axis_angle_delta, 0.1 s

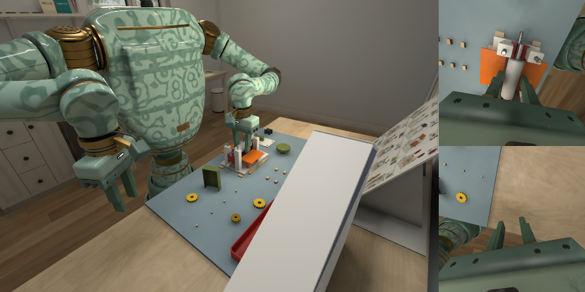R 367 -327 160, 0 0 -100, 50 -87 0, 31. L 347 100 79, -1 1 -100, -100 0 1, 37. Base. Camera 739 -423 450, -61 63 -49, 74 67 -7

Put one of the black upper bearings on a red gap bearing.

right position: 0.0 0.0 0.0
left position: 0.0 0.0 2.0
base: 0.0 0.0 0.0
